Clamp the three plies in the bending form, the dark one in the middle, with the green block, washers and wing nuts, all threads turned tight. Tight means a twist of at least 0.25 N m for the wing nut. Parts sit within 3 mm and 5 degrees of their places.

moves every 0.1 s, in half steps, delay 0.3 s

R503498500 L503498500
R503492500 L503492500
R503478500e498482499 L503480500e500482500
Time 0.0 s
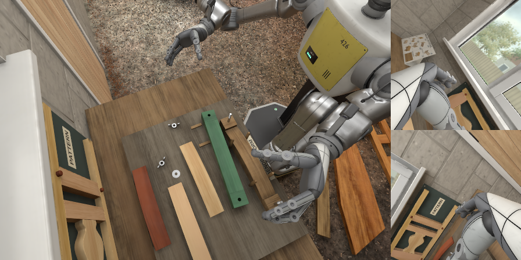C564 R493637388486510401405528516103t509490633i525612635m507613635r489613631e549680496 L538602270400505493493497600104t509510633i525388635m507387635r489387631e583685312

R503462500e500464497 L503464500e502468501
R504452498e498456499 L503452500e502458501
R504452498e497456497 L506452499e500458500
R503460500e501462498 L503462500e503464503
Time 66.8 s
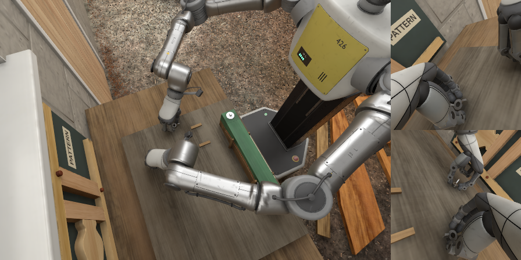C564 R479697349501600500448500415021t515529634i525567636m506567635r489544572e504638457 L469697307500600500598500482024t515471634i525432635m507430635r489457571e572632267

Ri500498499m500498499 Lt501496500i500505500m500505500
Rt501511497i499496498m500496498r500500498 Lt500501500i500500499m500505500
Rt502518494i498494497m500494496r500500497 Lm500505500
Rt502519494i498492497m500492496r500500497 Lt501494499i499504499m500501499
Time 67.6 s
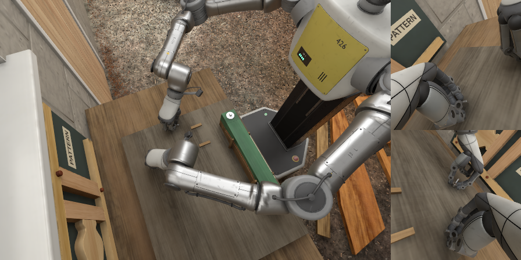C564 R479697349501600500448500415011t516534634i526561636m507563636r489544569e504638457 L469697307500600500598500482015t515469634i526438635m507439636r489457571e572632267

R543434504500498500500t501518494m500491496r500501497 L561448480500478500500t501488497r500500497
R559428504t501518494r500501497 L580446472500472500500t501486496i498509497m499506497r500500497
R569426505500498500500t501518494r500501497 L588448469501468498500t501485495m500506497r500499497
R576432505500496500500t501518495 L588450469501466498500t501483495i497510496m500507497r500499497
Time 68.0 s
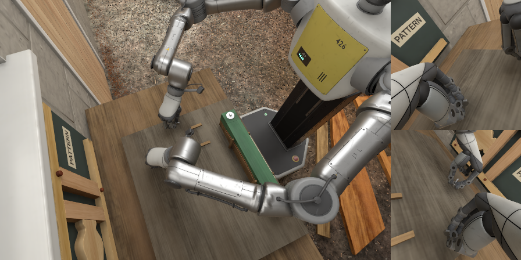C564 R481690350500600500448500415010t516534634i526560635m506562635r489544565e503634458 L472691306500600500599500486012t516467634i526439636m507437635r489457568e574628264

R582444508t501518495r500501498 L588450469500466497500t501483495r500499497
R589456508501498498500t501518495 L591454468500466497500t501484495r500499497
R595464508501496498500t501518494r500502499e496492489 L593458468500466497500t501483495
R597474507t501518494 L593466468500464497500t501483495m500506497r500499499
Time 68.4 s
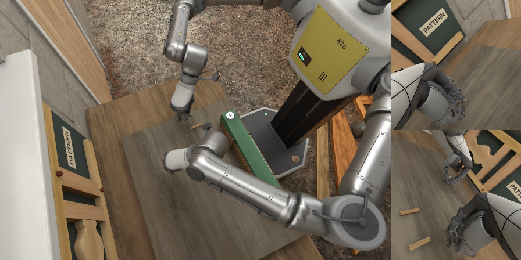C564 R495675351500600499450499414010t516534634i526561636m506562635r489545562e502626460 L489680300499600500600501509011t516466634i526440636m506438635r489456564e586618252

R599484509501496498500t501518494 L593474468500464497500t501483495r500499499
R595488508t501518495 L593482468500464497500t501484495
R582490508501498498500t501518495 L593486468500464497500t501484495
R560492505t501518495 L593490468500464497500t501484495
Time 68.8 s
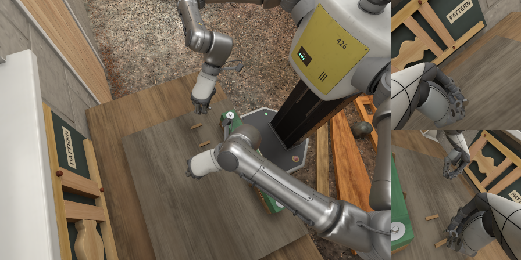C564 R515668353500600499451499413010t516534634i526561636m506562635r489547560e501623459 L509671293499600500594501535011t516466634i526440636m506438635r489455561e599610244

R540494505501498498500t501518494 L595492467500464497500t501484495
R522496502t501518494 L593494468500464497500t501484495
Rt501518494 L593494468500464497500t501484495
Rt501518494 L593494468500464497500t501484495
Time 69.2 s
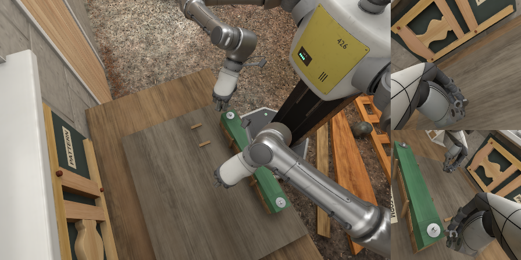C564 R532666354500600499452499412010t516534635i526560636m506562635r489547560e500623453 L529668286499600500581501559011t516466634i526440636m507438635r489454560e612605239

Rt501518494 L595494469500464497500t501484495
Rt501518494 L595492469500464497500t501484495i498511496
Rt501518494 L593492468500464497500t501484495m500506498
Rt501518495 L589494470500466497500t501484495
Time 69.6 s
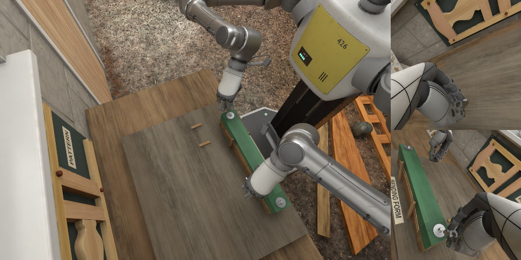C564 R534665355501600500453500412010t516534635i526561636m506562636r489547560e500622451 L549667279499600500563500578011t516466634i526440636m507438635r489454560e625602236

Rt501518495 L581494474500468497500t501484495
Rt501518494 L561496480500476497500t501484495
Rt501518494 L541496487500484497500t501484495
Rt501518494 L522496495t501484495
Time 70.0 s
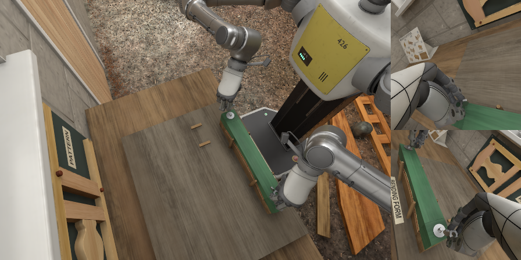C564 R534665354501600500453500412010t516534634i526561636m506562636r489547560e500622451 L569666272499600500540500591011t516466634i527440636m507438635r489454560e640597236

Rt500518494 L507498501t501484495
Rt500518494 Lt501484495i497511495
Rt500518494 L500498503498500499500t501484495
Rt500518494 Lt501484495
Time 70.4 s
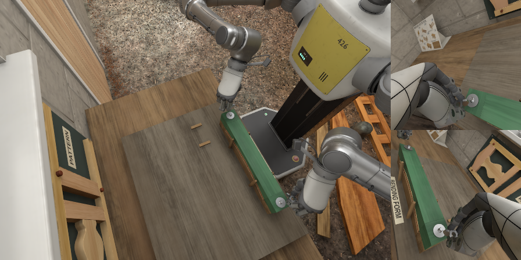C564 R534665354501600500453500412010t516534635i526561636m506562636r489547560e500622451 L579665269499600500528500596011t516466634i527440636m507438635r489454560e648594236

Rt500518494 Lt501484495
Rt500518494 Lt501484495
Rt500518494 Lt501484495
R502498504t500518494 Lt501484495
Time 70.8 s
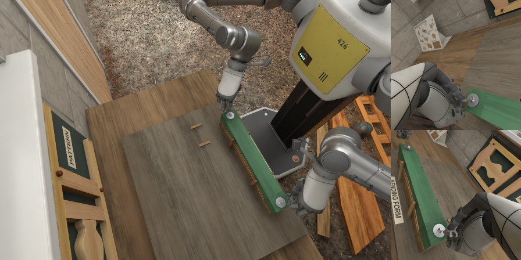C564 R534665354501600500453500412010t516534634i526561636m506562636r489547560e500622451 L579665269500600500528500596011t516466634i527440635m507438635r489454560e647594236

Rt500518494 L500498503t501484495
Rt500518495 Lt501484495
R500500503t500518495 Lt502484495
Rt500518494 Lt502484495
Rt500518494 Lt502484495
R507500495t500518494 L492500501t502484495
R515502481500500503500t500518494 L476502498499500502500t502484495i496511496
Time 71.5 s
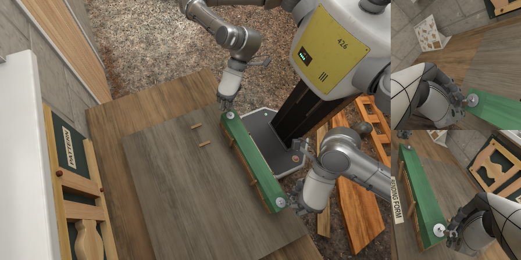C564 R534665355501600500453500412010t516534635i526560636m506562636r489547560e500622451 L579665269500600500528500596011t516466634i527440635m507438635r489454560e647594236

R519506474t500518494 L470506496496500502500t502484495
R516510477t500518494 L475510495t502484495
R512510489t500518494 L486510499t502484495
R506508499t500518494 L495508503t502484495i498512495
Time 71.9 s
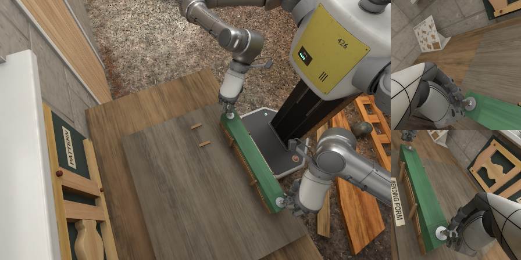C564 R536666352500600500453500412010t516534634i526561636m506562636r489547560e500623448 L575666268500600499528501596011t516466634i526440636m507438635r489454560e645596236

R503508503t500518494 L501508506t502484495
R502508504t500518494 L502508504t502484495
R500510503t500518494 L502508501t502484495
R500510503t500518494 L502508501t502484495
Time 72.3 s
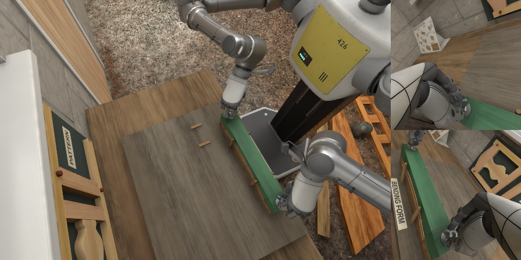C564 R538668349499600500453500412010t516534634i526561636m506562636r489547560e500625443 L572668267500600498528502596011t516466634i526440636m507438635r489454560e641598235

R502508501500506500500t500518494 L500506503500506500500t502484495
R500502503500516500500t499517494 L502502504500518500500t502484495
R500500503500534500500t500518494 L502500504499534502500t502484495
R500500503500554500500t500518494e504520441 L500500503500554500500t502484495i497512495
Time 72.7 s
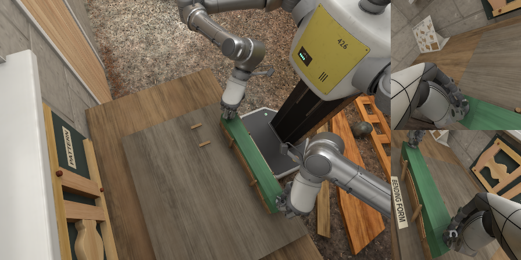C564 R538671349500600500453500412010t516534634i526561636m506562635r489547560e500626443 L572671267500600498529502596011t516466634i526440635m507438635r489454560e640599235

R502500501500568500500t500518494e501496420 L500498503500568500500t502484495
R502502501502576501500t499518494e498450405 L500498503502574501500t502484495
R502500501502574501500t499518494e503434404 L502498501502572501500t502484495m500505497
R499500502502566501500t499518494e506440420 L500500503502566501500t502484495
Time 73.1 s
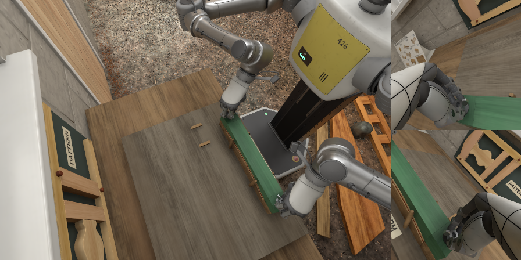C564 R538671349500600500428500430010t516534634i526560635m506562635r489547560e500628436 L572671267499600498557502582011t516466634i526440635m507438635r489454560e649596236

R499500502502546501500t499518494e509460442 L500498503502546501500t502484496
R500500503502522501500t499518494 L500498503502522501500t502484495
R500500503t499518494 Lt502484495
Rt499518494 Lt502484495
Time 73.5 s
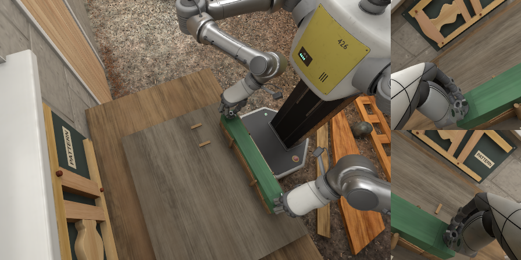C564 R537671349500600500404500474010t516534634i526560635m506562635r489547560e501617418 L572671267499600499589502545011t516466634i526440635m507438635r489454560e665588241

Rt499518494
Rt499509497i499496498m500495498e498490499 Lt501492498i498506498m500502499
R502498501t500500501i500499500m500499500 L500496503t500501500i500501500m500501500
R500498503t500499500i500501500m500501500e498480499 Li500499500m500499500
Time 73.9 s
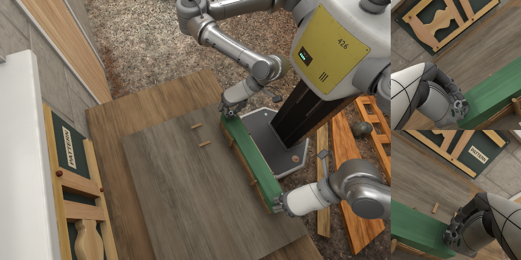C564 R537671349500600501402500479010t516534634i526560635m506562635r489547560e501615415 L572671268498600499592502540011t516466634i526440635m507438635r489454560e668586242

R497498503i500501500e499476502 L499498502
R495498503t500500499i500501500m500501500e497476503 L498498499t500500499i500499500m500499500
R493498505i500502500m500502500e499476504 L494496498i500499500m500498500
R492496504t500497499i500505500m500505500e498476509 L494496498t500503500i500494500m500495500r500500501
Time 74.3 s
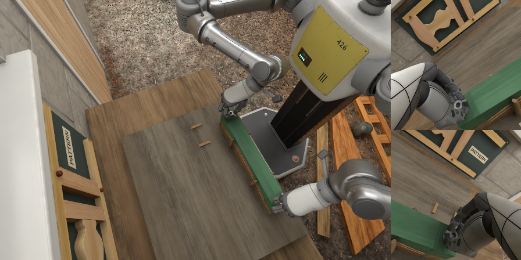C564 R537671349500600501402500479014t515531635i526561636m506563636r489547560e501612414 L572671267498600500592502540014t515469634i526439635m507437635r489454560e668587242

R491496505t499495499i500512500m500510500r500498505e499474507 L494496498501500498500t499506500i500488500m500490500r500502505
R491496505t499492499i500514500m500512500e499476507 L494496498t499509500i500485500m500488501r500501506
R492494504t498490499i500514500m500512500r500499506e498478509 L494494498t498512499i499486500m500487500r500501506
R493494505t498488499i500512500m500511500r500499506e499478507 L494494498t498512499i499488500m500488500r500501506
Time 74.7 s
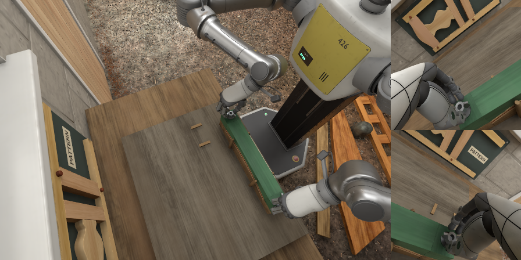C564 R536671349500600501402500479023t515526634i526564635m506566635r489547560e501607415 L571670267499600500592501540023t515473634i526435635m507433635r489454561e667586242

R495496506t499492500i500509500m500509500r500499505e501476506 L496496499498500499500t499506500i500491500m500491500
R501496496500496500500t500498501r500499504e501482498 L498496490500496497500t500501500i500495500r500501503
R507496479500490500500t500502501r500499502e503490487 L498498477500488500500t500497500
R508498468498484499500t501504501 L493500471500482500500r500500501
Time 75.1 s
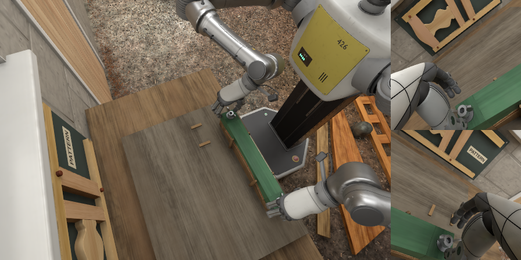C564 R534670350500600501402500479051t513514633i526582635m506582635r489545568e501602416 L569670265499600500592501540053t513486633i526418635m507417635r489456569e667587241

R499500466497482500500 L483500473500482500500
R486500470499482502500t500502500 L473498483500482500500
R477498478500482500500 L470496496499482502500
R472498487498480499500 L471496504497482500500
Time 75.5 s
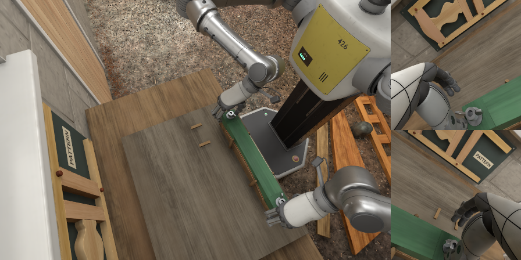C564 R534670345500600500405500470054t513515634i526585635m507585635r489543571e502599414 L568670260500600501588500548054t513485634i526415635m507414635r489457571e666587241

R468498497498482499500t501505500e491510539 L475498515497482500500t501495501
R471500510499482502500t501506499e489516548 L480498528500480500500t501494501
R477500522499482502500t501506499 L492498535500480500500
R487498531498482499500t501505499 L505498535499482502500
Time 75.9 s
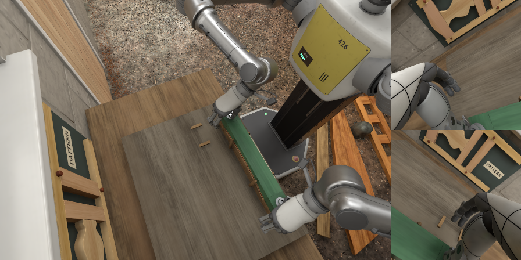C564 R530670340500600501410500457057t512512634i526585635m506585635r489543571e501598417 L562670258500600500580500560057t512488634i526415635m507414635r489456571e659591238

R499498536498482499500 L517496532499480502500
R513500534500480500500 L528498526500484500500t500502499
R523500529500480500500t500498501 L534498518498490499500t499504499
R532500521500482500500t499496501 L536500506t499506500
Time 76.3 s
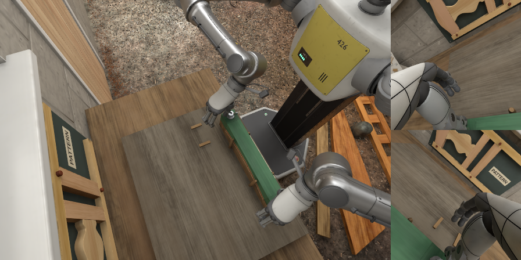C564 R525670344500600500416500445049t514520633i526585635m506585635r489543571e500599427 L561670264500600500571500570049t514480635i526415635m507414635r489456571e651595236

R538500510500482500500t499494501 L535498495500498500500t499507500
R540500499500482500500t499493501 L531498484
R540498486500482500500t499493501 L523498475t499505500
R532498477500482500500 L513500469
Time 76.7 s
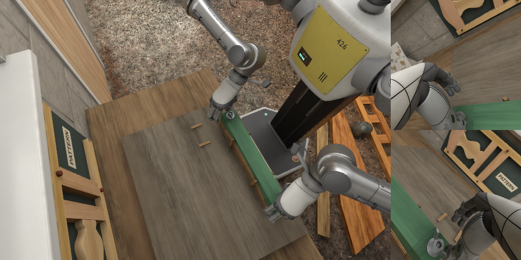C564 R530670348500600500425500434047t514521634i526585635m506585635r489543571e499599434 L567670267500600500566500575050t513481634i526415635m507414635r489456571e652594237

R521498468498482499500t499497500 L499500466
R509500466498484499500 L489498470t500499500
R495500468t500501499 L478498477t500497500
R485500475500498500500t501503499 L472498487t501495500
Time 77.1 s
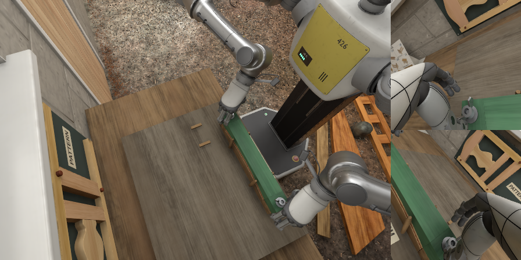C564 R537670345499600501435500424055t512513635i526585635m506585635r489543571e499599430 L571670261500600500566500575057t512488634i526415635m507414635r489456571e659591239

R475500480t501506499 L466498498t501494500
R468498492t501508500 L467498509t501493500
R463498504t502509500 L471498523t501492500
R465498518t501509500 L478498533t501494500e458512494
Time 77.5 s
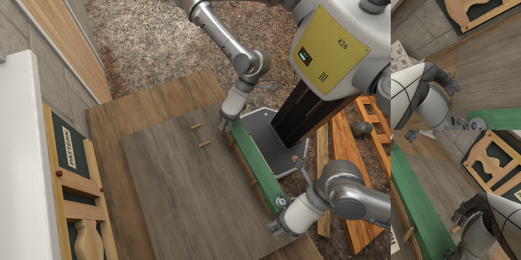C564 R536670338500600501440500420060t512509634i526585635m506585635r489543571e500599426 L566670257500600501566500575059t512490634i526415635m507414635r489456571e658592238

R472500528t501504500 L488498540
R482498534 L501498540
R495498537 L515498535t500502500
R511500537t499497500 L527498527t499504500
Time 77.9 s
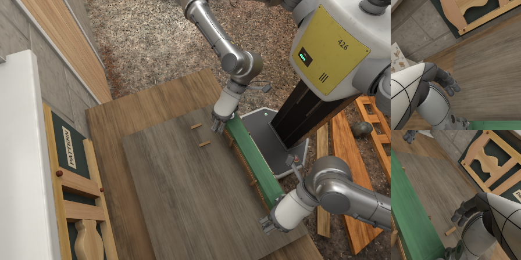C564 R529670338500600501439500421050t513518634i526585635m506585635r489543571e499599430 L561670260500600500566500575051t513481634i526415635m507414635r489456571e651595236

R520500532t499495500 L533498519t499505500
R528500523 L535500508t499507501
R533500514t499493501 L534500494t499507501
R534498502t499494501 L530498483
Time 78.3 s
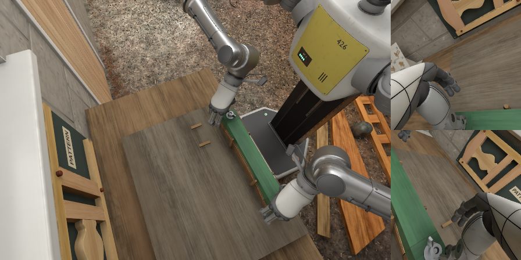C564 R528670345500600500439500421047t514521634i526585635m506585635r489543571e499599437 L564670266499600500566500575048t514479634i526415635m507414635r489456571e649595236

R534498490t499494501 L523498475t499504500
R529498480 L513498469
R518500471t500498500 L499498466
R505500468t500501499 L489498470
